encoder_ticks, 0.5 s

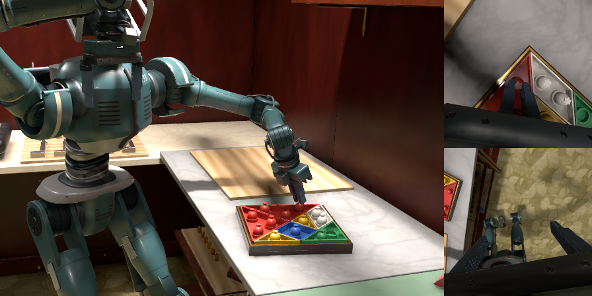R joints 153 46 -118 105 -46 100 -128, 355 -217 399, 0 0 -100, 0 -100 0, 110. L joints 67 51 -76 101 -125 102 123, 482 330 63, 10 40 -91, 97 -22 1, 11. Torso joints 367. Base. Camera 1242 -884 600, -63 73 -27, 75 66 3
3787,2568,700,3237,1528,3187,589,110,2810,2624,1187,3192,622,3213,3450,11,367,0,0,2048

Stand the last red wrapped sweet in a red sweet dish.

3786,2567,700,3236,1528,3187,589,110,2801,2622,1182,3185,614,3203,3452,0,367,0,0,2048
